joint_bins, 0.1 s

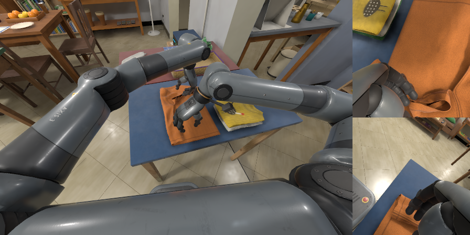R joints 49 73 -47 141 100 -69 -23, 366 -86 77, -4 -15 -99, -14 98 -14, 40, tips 17 18 123, 26 75 125, 6 75 125, -15 75 121. L joints 87 8 -70 54 88 -88 -53, 602 -85 62, 21 50 -84, 36 76 54, 29, tips 17 -24 124, 26 -70 125, 6 -70 125, -15 -70 121. Torso joints 534. Camera 122 -7 498, 57 -6 -82, -10 -99 0

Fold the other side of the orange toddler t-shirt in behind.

126 134 133 128 133 129 123 96 128 131 128 128 126 128 128 128 128 128 127 128 126 133 129 134 128 128 127 78 128 128 128 128 128 128 128 128 128 128 128 128 128
